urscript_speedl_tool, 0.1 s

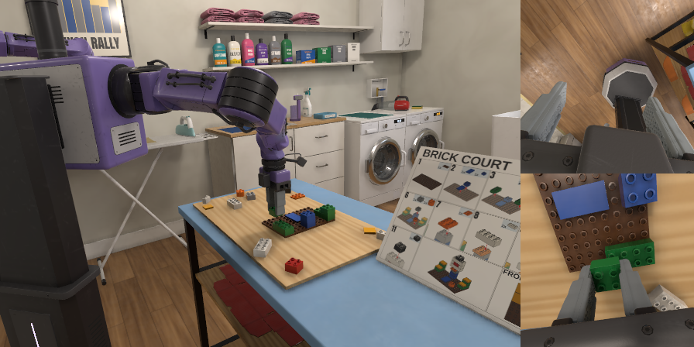R 24 365 916, 0 100 0, 51 0 -86, 31. L -668 57 1323, 0 100 0, 97 0 -24, 94. Camera 444, -2 27 96, 100 6 0

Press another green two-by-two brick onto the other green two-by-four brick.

speedl(in_tool([-0.010, 0.083, 0.047, 0.00, 0.00, 0.00]), a=5) # right
rq_move(255) # right
speedl(in_tool([0.000, 0.000, 0.000, 0.00, 0.00, 0.00]), a=5) # left
rq_move(0) # left
